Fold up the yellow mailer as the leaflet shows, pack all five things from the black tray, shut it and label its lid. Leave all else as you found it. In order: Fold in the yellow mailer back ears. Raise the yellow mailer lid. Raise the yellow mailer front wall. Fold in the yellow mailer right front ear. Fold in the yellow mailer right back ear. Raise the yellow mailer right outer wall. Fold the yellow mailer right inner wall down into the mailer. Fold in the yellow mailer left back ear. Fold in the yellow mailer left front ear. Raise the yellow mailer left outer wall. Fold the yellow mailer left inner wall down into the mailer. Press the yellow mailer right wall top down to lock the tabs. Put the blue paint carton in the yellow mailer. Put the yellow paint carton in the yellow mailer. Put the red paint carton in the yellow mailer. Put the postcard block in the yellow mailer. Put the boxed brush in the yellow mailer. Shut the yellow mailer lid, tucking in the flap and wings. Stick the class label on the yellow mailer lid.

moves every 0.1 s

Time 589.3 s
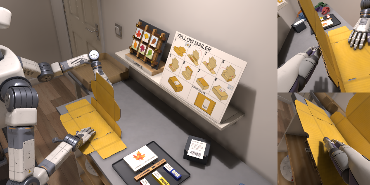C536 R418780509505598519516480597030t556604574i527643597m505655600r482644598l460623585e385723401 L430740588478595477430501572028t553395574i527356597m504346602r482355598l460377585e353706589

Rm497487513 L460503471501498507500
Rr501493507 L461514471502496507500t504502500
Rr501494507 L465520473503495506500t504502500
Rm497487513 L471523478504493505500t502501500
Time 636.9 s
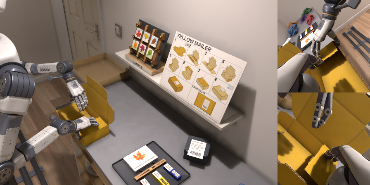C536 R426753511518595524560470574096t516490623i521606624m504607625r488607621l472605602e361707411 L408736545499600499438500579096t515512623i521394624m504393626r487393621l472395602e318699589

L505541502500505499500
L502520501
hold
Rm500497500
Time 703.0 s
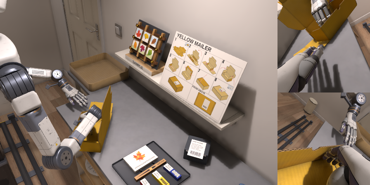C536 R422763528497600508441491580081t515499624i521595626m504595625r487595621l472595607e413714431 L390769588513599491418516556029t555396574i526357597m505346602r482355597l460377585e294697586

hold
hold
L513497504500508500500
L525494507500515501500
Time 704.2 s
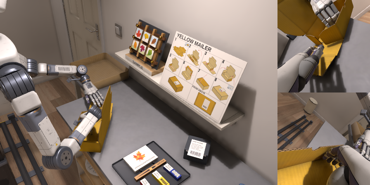C536 R422764528497600508441491580081t515499624i521595626m504595625r487595621l472595607e413714431 L420768591508599488441514580029t555396574i526357597m504346602r482355597l460377585e333698589

L519528494501495500500
L508528498
L501527501
L498524501
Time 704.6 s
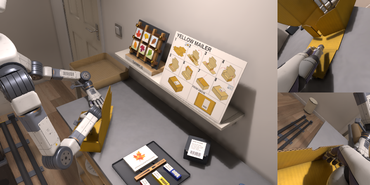C536 R422763528497600508441491580081t515499624i521595626m504595625r487595621l472595607e413714431 L424779590509599489439514578030t555396574i526357596m505344599r482355597l460377585e343699584

L488516500500497500500
R500501499499500500500 L477511497501493501500i501500500
R499501499498500499500 L466508496502490502500i501502503r501503503e448510502
R498500499 L459507495502489503500i502504505e441507502
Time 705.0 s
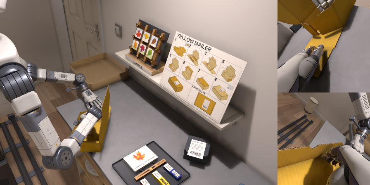C536 R422764527497600507441493581081t515499624i521595626m504595625r487595621l472595607e413714431 L416780589512599488431517571033t555396574i526354593m503341595r481352594l460377585e333702583

R498500499497500499500 L452506494501487503500r502504505
R498501498497500499500 L449506492501485503500i502503504m501506508r502503504
R498501499497499498500 L447506491502484503500r502504505
R498501498497499498500 L447506489502484503500i502503505m501507509r501505506
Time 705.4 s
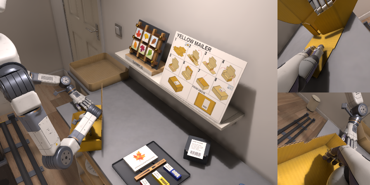C536 R421764527499600503441497580081t515499624i521595626m504595625r487595621l472595607e413714431 L399780586514599491418517555034t555396574i526353593m504341595r482352593l460377585e308703582

R498501498497500499500 L446506489502484503500i502505506m501508510
R499500498497500499500 L447506489501484503500i503505507m501509511r501506507
L449506489501484503500i503505506m501510512r501506508
R500500501 L451506489501484504500i502505506m501511512r501507508
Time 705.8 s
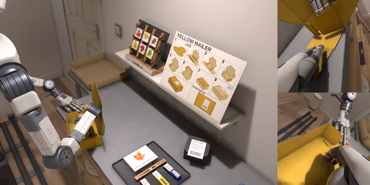C536 R421764526500600500440500580081t515499624i521595626m504595625r487595621l472595607e414714431 L380780582517598494408518535032t555396574i527354594m505342597r483353595l460377585e285699577

L456506489501486504500i502505506m500512513r500507508
L459507490500487504500m500513514r500505506
L465508491500489505500m499513513r499507507
L470508493500491505500m499513514r499506507
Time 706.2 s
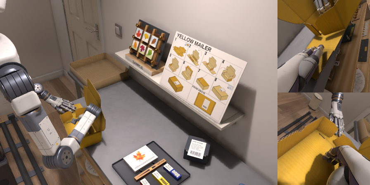C536 R421764526500600500440500580081t515499624i521595626m504595625r487595621l472595607e414714431 L368780578518598497403518518031t555396574i527356596m505344599r483354597l460377585e271692572

L479508496m499514514r499506506
Li502504504m499514514r499506507
Lm499515515r499506506
Lm499515515
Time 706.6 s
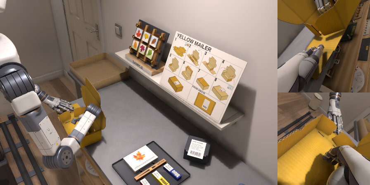C536 R421764526500600500440500580081t515499624i521595626m504595625r487595621l472595607e414714431 L365779578518598498403518515030t555396574i527356596m505345600r483355598l460377585e268690571

L493508499499500505500i501506505r499507506
Lm499516515r499506506
L493509500i501505505m499516515
Lm499516515
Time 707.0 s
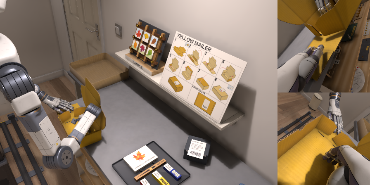C536 R421764526500600500440500580081t515499624i521595626m504595625r487595621l472595607e414714431 L365779578519598498403519515029t555396574i527358597m505346601r482356599l460377585e268690571

hold
R499500502 Lm499516515r500504504
Li500504504
hold
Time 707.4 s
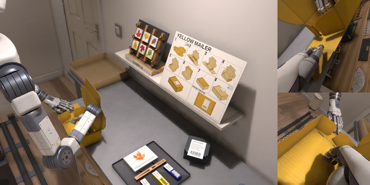C536 R420764526500600500440500580081t515499624i521595626m504595625r487595621l472595607e413714431 L365779578519598498403519515029t555396574i527358598m505346601r482356599l460377585e268690571

Li500503504m499516516
Lm499517516
Li500504505r500503504
R498503498500503500500 Li500503504m498516515
R493507492500509500500 Li500503503m498517516r500503503
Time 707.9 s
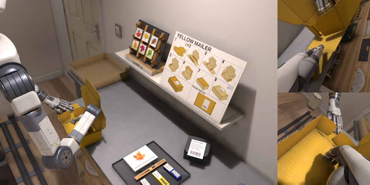C536 R420765525500600500443500582081t515499624i521595626m504595625r487595621l472595607e413714431 L365779578519598498403519515029t555396574i527357598m504346601r482356599l460377585e268690571

R491512490500510500500 Li500503503
R494516494500507500500 Li500502502r500502502
R499515499 L493504500i500503502
R500512500 L494495501
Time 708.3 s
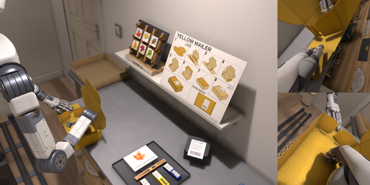C536 R418767524500600501450499586081t514497624i521594626m505593624r487595621l472595607e408715427 L364779577518598498403518515028t555396574i527359599m503347603r482357599l460377585e268690571

Rt501502500 L496486502500502506500
Rm499502501 L499480504500504508500i500499499m501516513r500499499
Rt501504500i499501499 L501478505501507510500i500497497m501513510r500498497
Rt501504501m499503501 L504478506501510513500i500497498m502507505r500498497
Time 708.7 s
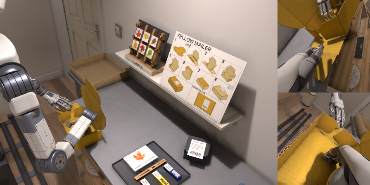C536 R417767524500600501450499586082t514497624i521594625m505593624r487595621l472595607e408715427 L363771578509600498403509522020t555396574i527358598m503364617r482357599l460377585e266686575

Rt501505501 L506478507502513515500i500498498m501501501
Rm498504502 L506478508502514515500m501490492
Rt501506501 L507479508502514515500m500486489
Rt502507501 L508480508502514515500m500488490
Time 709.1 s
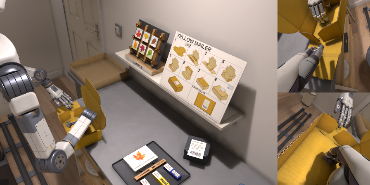C536 R417767524501600502449499586082t514497624i521595625m504592624r487595621l472595607e408715427 L365762581488599502409488539026t555396574i527357597m504353609r482356597l460377585e272684584

Ri500500501m498505503 L515483508503514515500m500492492
Rt502508502 L524488508503514514500m500495494
Rm498506502 L534493508503514514500
Rt502508502 L540495508503514514500
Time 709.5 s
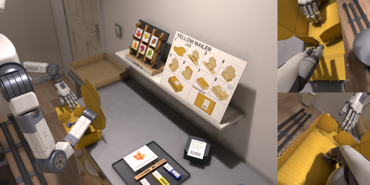C536 R417767523501600502449499586081t514498625i520595626m504593625r487595621l472595607e408715427 L374758584471595511422470555029t555396574i527357597m504347602r482356597l460377585e288690590

Rt502508501m498507502 L535496499503510512500
Rt502508501 L520496482504501508500
Rt502509501 L506497468505493503500
L500497463504489500500
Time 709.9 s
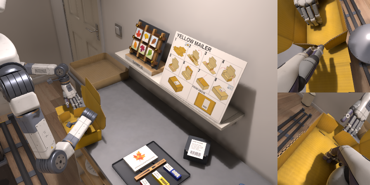C536 R418767523500600502449498586081t515498625i520595626m505593626r487595621l472595607e408715426 L380756577462591516425459553029t555396574i527357597m504347602r482356597l460377585e302696590

Rm497507501 L500499464503487499500
L503502465502484498500
Rt503509500m497508501 L507504465501481497500i500500501
L510504467501481496500
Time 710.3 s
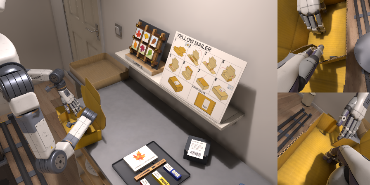C536 R418767523500600502449499586081t515499624i520595626m504594625r487595621l472595607e408715426 L381756562462592510414461533029t555396574i527356597m504347602r482356597l460377585e300701582

Rt503510500 L514505470502482496500i500500501
L518506474502483496500i500500499
L521505480501486497500i500499498m501499499
Rm497508501 L522503488501489499500
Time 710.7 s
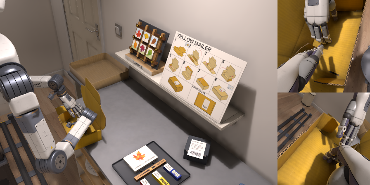C536 R418767523501600502449499586077t515502624i520595626m504594625r487595621l472595607e408715426 L388758552464593504407464512028t555396574i526358599m504347603r482356597l460377585e302708572

Rt503506501 L518502494500493500500i500498497
L511501499r500499500
Rt502504502m498508501
Rt502503501 L502501502r500497497
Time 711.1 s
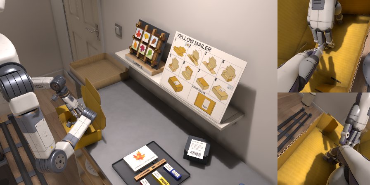C536 R418767524501600501449499586079t516502625i520595626m503597626r487595621l472595607e408715427 L391758550464593503407464508028t555396574i526359600m505347602r483358601l460377585e306710570

L495500506500504500500i501498497r499496495
Rt501503501m500504501 L482499514499511501500m499500500
Rt501502501 L474497523498516503500
Rm500501500 L476496530498518504500
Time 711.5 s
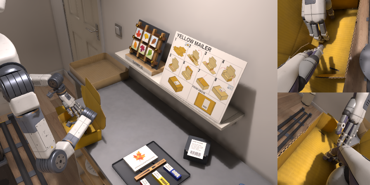C536 R418767524501600501450499586080t516502625i520595626m503599626r487595621l472595607e408715427 L384757556463593507410463523028t555396574i527359600m504347602r482354596l460377585e301706575

Rt500501500m501500500 L484496534498518504500r500501501
Rt500501500 L491497536498519504500
Rm501499501 L496498538498518504500
L499499540497517503500e505486519
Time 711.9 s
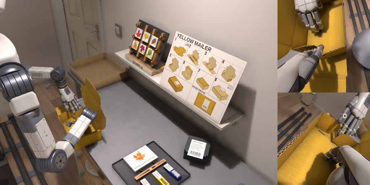C536 R418767524501600501450500587081t516501625i520595626m503598625r487595621l472595607e408715427 L380756571461591514421459545028t555396574i527359600m504347602r482355597l460377585e300699586

Rt499501500m500498501 L499501541496515502500
Rm501497501 L498503540495511500500
Rt499500499 L490503528496504499500
Rm501496501 L476501506497494499500
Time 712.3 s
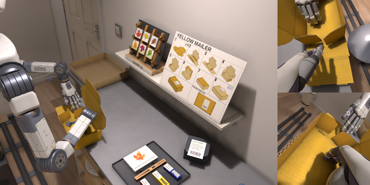C536 R417767524501600501450499587081t516500624i521594626m504597625r487595621l472595607e408715427 L377756584463592513426462556028t555396574i527359600m504347602r482355597l460377585e300694591

Rt498501500 L464498487497486500500
Rm501495501 L458497477498482501500
Ri501500499 L461497472498481502500
Rt497501500m501494501 L470500468497481503500
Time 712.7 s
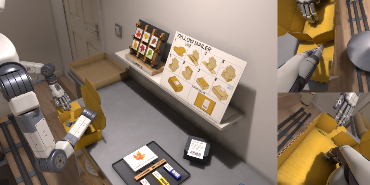C536 R417767524501600501450499587081t516499624i521594625m504597625r487595621l472595607e408715427 L361755574460592501415463538028t555396574i527359600m504347602r482355597l460377585e283687589

Rm501494502 L481502465495482503500
Rm501494502 L489505463495482504500
Rm501493502 L495504469496486504500
L499503483
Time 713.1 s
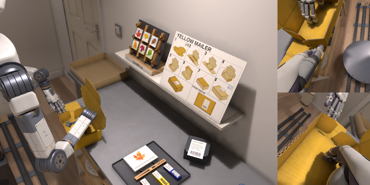C536 R417767524500600502450499587081t516499624i522594625m503597625r487595621l472595607e408715427 L356756561457590487411461521028t555396574i527359600m504347602r482355597l460377585e276688584

Ri499500501 L501501496499498501500
Rm502492501
Rt497502500
Rt496502501m502492501
Rm502491501
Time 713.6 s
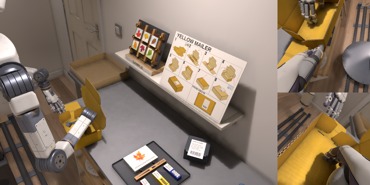C536 R417767524500600502450499587082t516499624i521595626m504596625r487595621l472595607e408715427 L356756560457589486411460521028t555396574i527359600m504347602r482355597l460377585e276688583

Rt496503501 L502500500
hold
hold
L517499499497504504500
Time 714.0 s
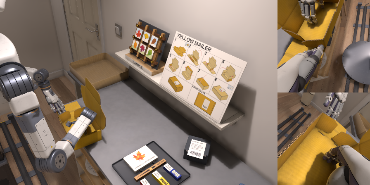C536 R417767524501600501450499587080t515499625i521594626m505594625r487595621l472595607e408715427 L356756560457589486411460522028t555396574i527359600m504347602r482355597l460377585e276688583

L530496497494508507500
Rt496503500 L536492490495506509500
L531490481499502510500i500498497
L523489471503499510500i500497496
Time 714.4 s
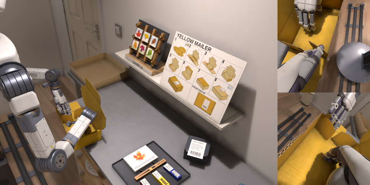C536 R417767524500600501450499587080t515499625i521594626m505593625r487595621l472595607e408715427 L368753555445582486418451529028t555396574i526360601m504347602r482355597l460377585e293698583

Rm500495502 L516490467505498510500i500497495
Rt496503499 L508492470505498508500i501496494
L502495476504499505500i502496494
L498497479503499504500i502496494
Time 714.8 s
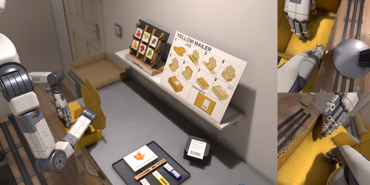C536 R417767524500600502450498587080t515499624i521594626m504594626r487595621l472595607e408715427 L370750544438578489423441523028t555396574i526358599m504347602r482355597l460377585e303704579

Rt496503500 L497497481502499503500i502497494
L498498488501499503500i502497494
Rm500495501 Li502498494
Li502497493
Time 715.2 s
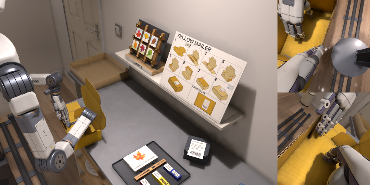C536 R417767524500600502450498587080t515499624i521594626m504594626r487595621l472595607e408715427 L369749540436576490424438521030t555396574i527355595m504347602r482355597l460377585e305706576

L502501504499500499500
L503505520497502496500i501496493
Rt496504501m500495501 L502509538494503492500i501499497e479486515
L493512548493503489500i500500499
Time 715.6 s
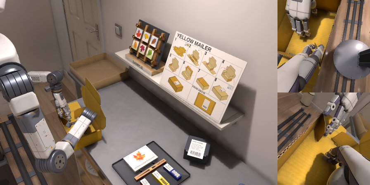C536 R417767524500600502450498587080t515499624i521594626m504594625r487595621l472595607e408715427 L369751549441580487420445526031t555396574i528353588m504347602r482355597l460377585e301704579

L481513545495502488500i499502505
L470513533499499487500i499502506
L464512520503495487500
L464511507506493486500i500502504
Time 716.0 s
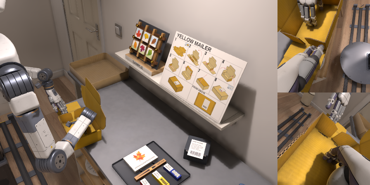C536 R417767524500600502450499587080t515499624i521594626m504594625r487595621l472595607e408715427 L358756561457589486411460524030t555396574i527355594m504347602r482355597l460377585e281691584

L467511500507494484500i500502503
L471511497506495482500
L473512496506496481500
Rm501496501 L473513495506497481500
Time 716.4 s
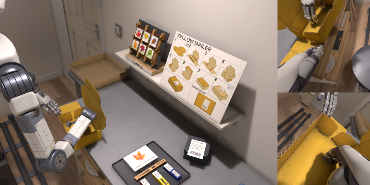C536 R417767524500600502450499587080t515499624i521594626m504594625r487595621l472595607e408715427 L347761560481598492403482515029t555396574i527356596m504347602r482355597l460377585e262675581

L473514495506497480500
L475516495505496481500
L478521493504496482500
Rt497504500 L486534491503494484500
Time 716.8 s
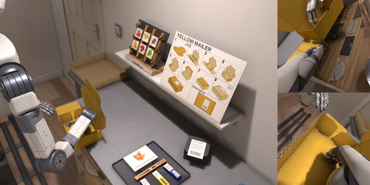C536 R417767524500600502450499587080t515499624i521594626m504594625r487595621l472595607e408715427 L338768558507600498401507510029t555396574i527356596m504347602r482355597l460377585e251667571

L494543489501493486500
L500533491500495491500
L502514496500498496500
hold
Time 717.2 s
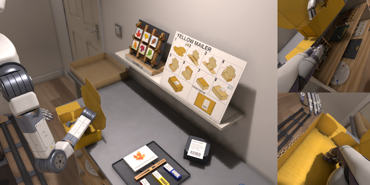C536 R417767524500600502450499587080t515499624i521594626m504594625r487595621l472595607e408715427 L337779555518598499402518504029t555396574i527356597m504347602r482355597l460377585e251675561

hold
hold
L505510499
L510518498
L519516499
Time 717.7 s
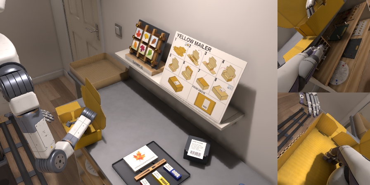C536 R417767524500600502450499587080t515499624i521594626m504594625r487595621l472595607e408715427 L338782554518598499402518504029t555396574i527356597m504347602r482355597l460377585e252678561

L526508502
Rm500496501 L530503505
L530500506
L520490506
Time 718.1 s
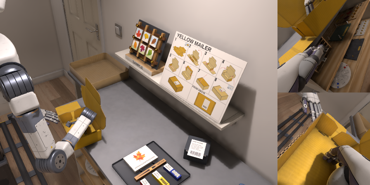C536 R417767524500600502450499587080t515499624i521594626m504594625r487595621l472595607e408715427 L349784555517598499402517504029t555396574i527356597m504347602r482355597l460377585e258685561

L510481508500502500500
L506478514500506500500
L509481520500511499500
Rt498503501 L511485522500514499500m499498497
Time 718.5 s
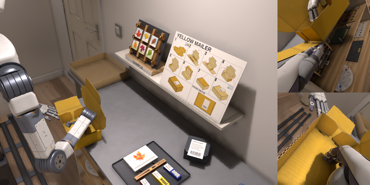C536 R417767524501600502450499587080t514500624i521594626m503595625r487595621l472595607e408715427 L352777559517598498402517511028t555396574i528358598m505348604r483355598l460377585e260680572

L512488521500515499500
Rm501496502 L511489517499514500500i499497497m500498498
L510490515499512500500i497496496m500499500
L510490513499511500500
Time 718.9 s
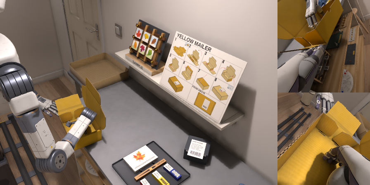C536 R417767524501600502450499587080t515499625i521594626m504594625r487595621l472595607e408715427 L355773566517598495406517530029t555396574i528358599m504345601r482355597l460377585e272671594

L510491510499510500500i498497496m500501501
L511490509500510500500
L511491508500511500500
Rt497503500 L509493506499508500500i500495494
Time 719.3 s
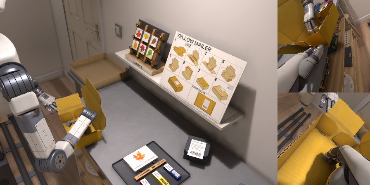C536 R417767524501600502450499587080t515499625i521594626m504594626r487595621l472595607e408715427 L359770569516599493412517543028t555396574i525358599m504346602r482355597l460377585e284663606

Rm502497501 L505496504499504500500i501495494
hold
Li502496495
hold
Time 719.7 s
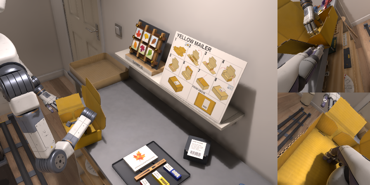C536 R417767524501600502451499587080t515499625i521594626m504594625r487595621l472595607e408715427 L360769570515599492413517546030t555396574i525356596m504346602r482355597l460377585e287661608

L504499500500502499500i502497496
L511497501499508498500e515496508
L518494503498513498500i502498497e529493514
Rt497503499 L523493506498517498500e537490516
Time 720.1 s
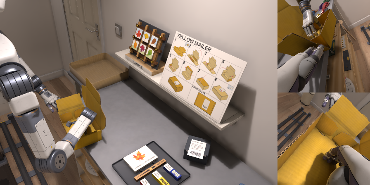C536 R417767524501600502451499587080t515499625i521594626m504594625r487595621l472595607e408715427 L363768571516598489418519554030t555396574i527356596m504346602r482355597l460377585e293660610

Rm501497501 L525492507498518498500e540490515
L525492508497518497500e540492512
Rm501497501 L525491508496517496500e539492510
Rm501497501 L525487508494516495500i500501501e534493507
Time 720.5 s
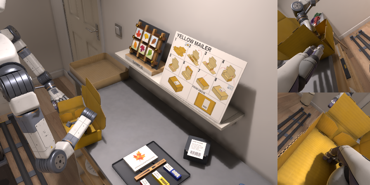C536 R418767524501600502451499587080t515500624i521594626m504595625r487595621l472595607e408715427 L372764573517597482434525571030t555396574i528354593m504348604r482355597l460377585e308657615

L525483506493516495500i499502503e525497504
Rt496502500 L522478505491515494500m501498497e514501501
L518477504491513494500m501498497e512499501
L512484503494508496500i500501501e509498501
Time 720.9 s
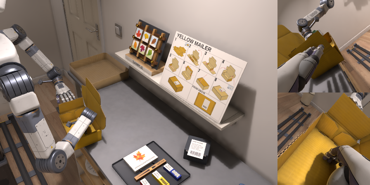C536 R417767524501600502450499587080t515500624i521594626m504595625r487595621l472595607e408715427 L380756575520592467452538579029t555396574i527356596m505347602r482355597l460377585e315656616

R501512496t496502501
Rm501496502
Lm499500500
hold
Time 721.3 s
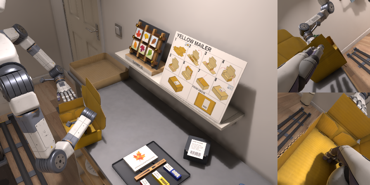C536 R417767524501600502451499587080t515500625i521594626m504594625r487595621l472595607e408715427 L382754575520591465455541580029t555396574i527357597m505346601r482355597l460377585e317656617

Lt503502501i500501502m499501502
Lt519519512i498509510m499507508r500502502l501501501
Lt522547530i497518517m499517513r502511511l502503504
Lt500575544i495532523m500534520r503520517l506509510
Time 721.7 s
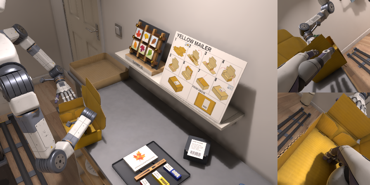C536 R417767524501600502451499587080t515500625i521594626m504594625r487595621l472595607e408715427 L382754575520591465455541579046t576425594i524369610m504359612r483362604l461379587e317656617

Lt457589539i496525516m500536515r504526518l509514514
Lt446570521m500526509r503526513l509515513
Lt455541505i499508504m500515503r502518507l506510507
Rt496501500 Lt476519497m500506501r501512504
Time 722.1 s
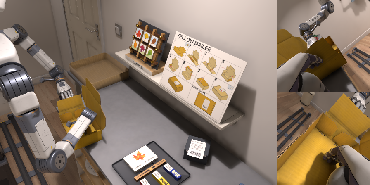C536 R417767524501600502451499587080t515500625i521594626m504594625r487595621l472595607e408715427 L382754575520591465455541579096t522507625i521391623m504393625r487391621l471397602e317656617

Rm501497501 Lt491508498r501504502
Lt496504498m500501500r500501500
L502499499499500500500t499485501i500511501m500512500r500511499l501509504
L504496497498500499500t499484501i500512501m500512500l500511505
